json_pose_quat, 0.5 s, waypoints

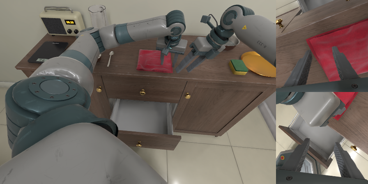R 584 283 905, -19 35 -92, 91 -30 -30, 60. L 626 402 844, 25 15 -96, -51 86 0, 50. Camera 106 60 1341, 41 47 -78, 75 -66 0
{"right": {"position": [0.584, 0.283, 0.905], "rotation": [0.202, -0.805, -0.558, -0.023], "gripper": 0.060}, "left": {"position": [0.626, 0.402, 0.844], "rotation": [0.144, -0.260, 0.954, 0.038], "gripper": 0.050}}

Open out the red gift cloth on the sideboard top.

{"left": {"position": [0.626, 0.401, 0.822], "rotation": [0.143, -0.260, 0.954, 0.038], "gripper": 0.025}}
